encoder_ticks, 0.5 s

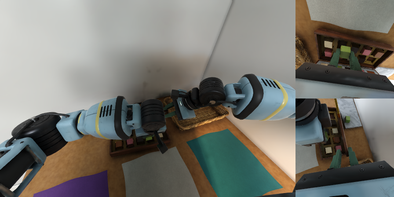R joints 113 53 -90 119 -99 49 -36, 502 -119 149, 30 55 -78, 90 10 42, 22. L joints 99 7 -83 103 60 -100 98, 442 -36 76, 23 3 -97, -12 99 0, 29. Torso joints 396. Base. Head -6 43. Camera 201 -9 525, 73 -7 -68, -10 -99 0
3328,2655,1020,3404,924,2605,1641,22,3178,2131,1098,3217,2730,909,3164,29,396,0,0,2048,1982,2536

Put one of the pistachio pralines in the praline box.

3328,2655,1020,3404,924,2605,1640,22,3159,2109,1081,3166,2701,941,3144,28,396,0,0,2048,1981,2536
